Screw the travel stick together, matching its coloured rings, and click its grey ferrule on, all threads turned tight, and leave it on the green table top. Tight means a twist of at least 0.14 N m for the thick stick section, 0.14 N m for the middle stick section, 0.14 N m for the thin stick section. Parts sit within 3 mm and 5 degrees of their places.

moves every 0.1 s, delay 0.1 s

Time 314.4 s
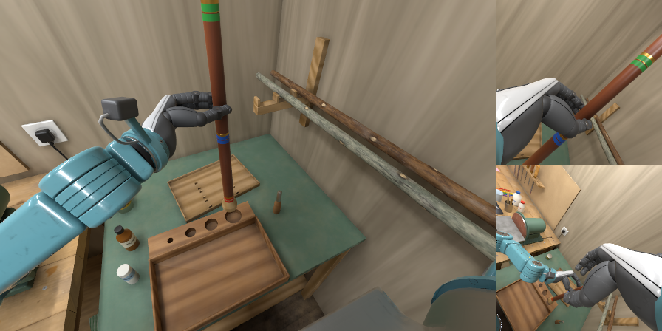C544 R484484288499600501432498573049t515515624i521579625m504579626e558475295 L487538331586508550550500414016t516473624i522443625m505442625e403572258 E478544

B501498491
B501498491
B501498492
B501498492
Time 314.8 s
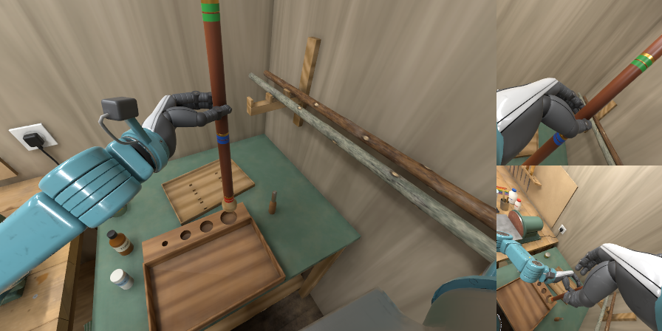C544 R484484288499600501432498573049t515515624i521579625m504579626e558475295 L487538331586508550550500414016t516473624i522443625m505442625e403572258 E478544

B501498492
B501498492
B501498493
B501498493
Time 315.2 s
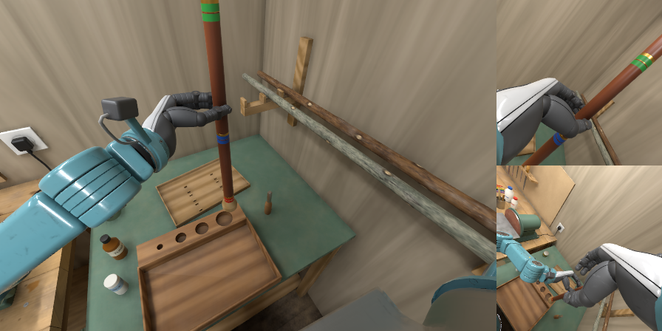C544 R484484288499600501432499573049t515515624i521579625m504579626e558475296 L487538331586508550550500414016t516473624i522443625m505442625e403572257 E478544

B501498494
B501499494
B500499494
B500499495
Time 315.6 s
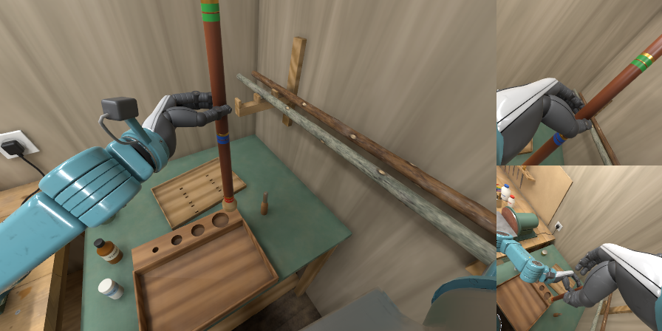C544 R484484288499600501432499573049t515515624i521579625m504579626e558475295 L487538331586508550550500414016t516473624i522443625m505442625e403572258 E478544

B501499495
B501499496
B500499496
B500499497
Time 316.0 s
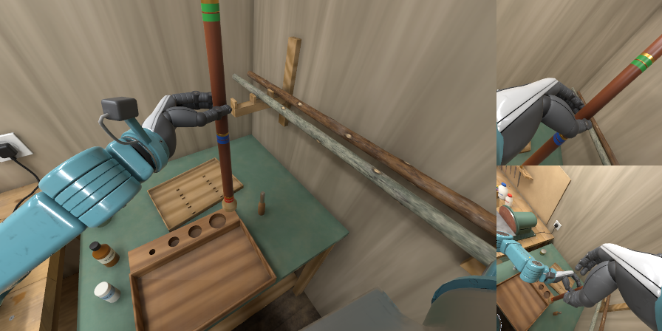C544 R484484288499600501432499573049t515515624i521579625m504579626e558475295 L487538331586508550550500414016t516473624i522443625m505442625e403572257 E478544

B500499497
hold
B500500499
hold
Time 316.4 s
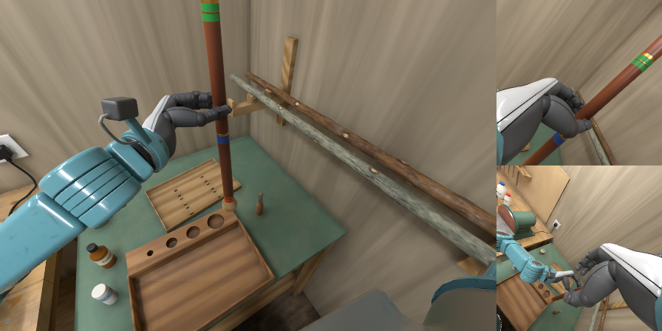C544 R484484288499600501432498573049t515515624i521579625m504579626e558475295 L487538331586508550550500414016t516473624i522443625m505442625e403572257 E478544

B501499498
B502497490
B503494474
B504490458
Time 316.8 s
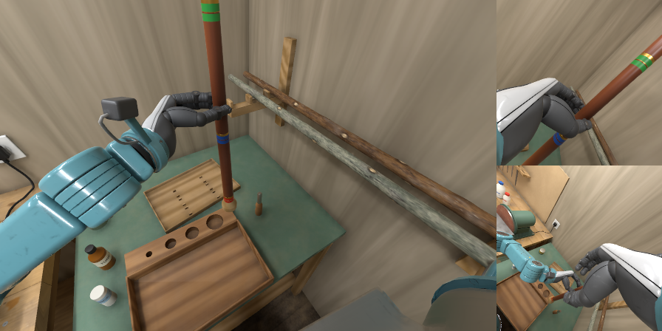C544 R484484288499600501432499573049t515515624i521579625m504579626e560475295 L487538331586507550550500414016t516473624i522443625m505442625e404572260 E478544

B505486446
B506484439
B507485438
B506487444
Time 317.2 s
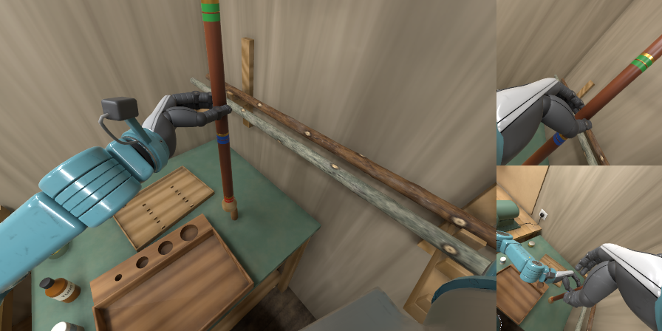C544 R484484288498600501432498573049t515515624i521579625m504579626e560475295 L487538331586508550550500414016t516473624i522443625m505442625e404572261 E478544

B505489456
B503493472
L499499499 B501497489
hold
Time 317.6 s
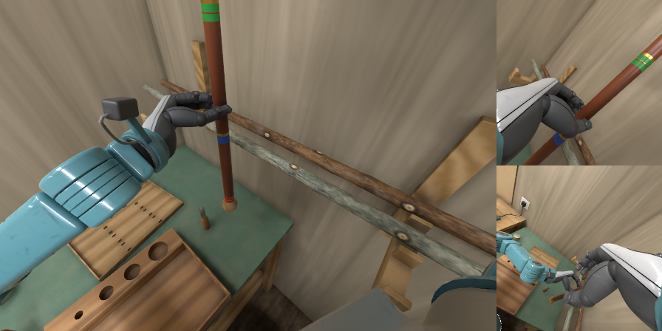C544 R484484288498600501432498573049t515515624i521579625m504579626e557475295 L487538331586508550550500414016t516473624i522443625m505442625e402572257 E478544

hold
hold
hold
hold
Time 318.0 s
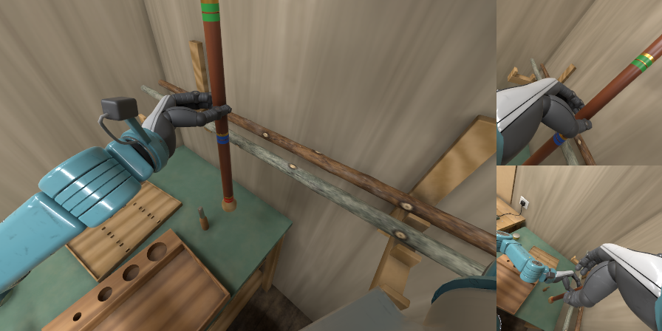C544 R484484288499600501432499573049t515515624i521579625m504579626e558475296 L487538331586508550550500414016t516473624i522443625m505442625e403572257 E478544

R499503500e490510510 L500498499e500500503
R499508500e480521518 Le500502506
R499513502e477526519 Le500505508
R500513501e480524514 L499500501e500505508
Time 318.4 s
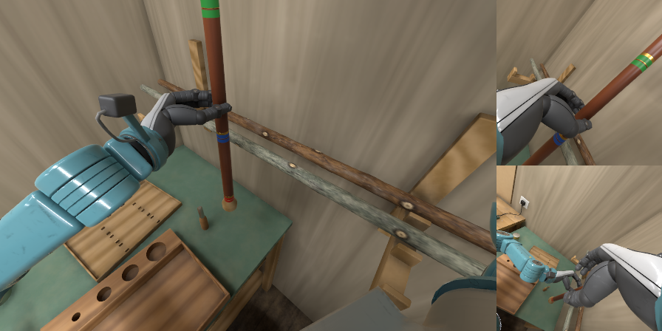C544 R484485287498600501432498573050t515515624i521579625m504579626e552480301 L487536330586508550550500414016t516473624i522443625m505442625e403571259 E478544

R501510499e488517507 L500500500e499504507
Le500502504
hold
hold
